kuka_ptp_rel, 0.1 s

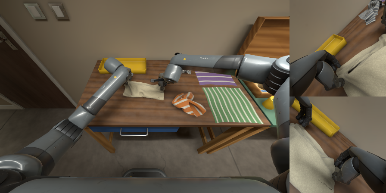R joints 80 54 -90 89 -125 50 -111, 626 -107 883, 1 0 -100, 100 1 1, 21, tips 17 28 124, 25 65 125, 6 66 124, -14 65 121. L joints 35 21 -30 85 21 -70 26, 679 117 881, 0 0 -100, -98 21 0, 35, tips 17 -21 123, 26 -72 125, 6 -72 124, -15 -73 121. Torso joints 668. Base. Head 0 52. Camera 125 0 1416, 62 0 -79, 0 -100 0

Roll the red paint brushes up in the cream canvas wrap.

R: PTP_REL {A1 -0.26, A2 -0.20, A3 -0.09, A4 -0.11, A5 -0.39, A6 -0.15, A7 0.28}
L: PTP_REL {A1 -0.14, A2 -0.07, A3 -0.10, A4 -0.27, A5 -0.12, A6 0.37, A7 -0.01}
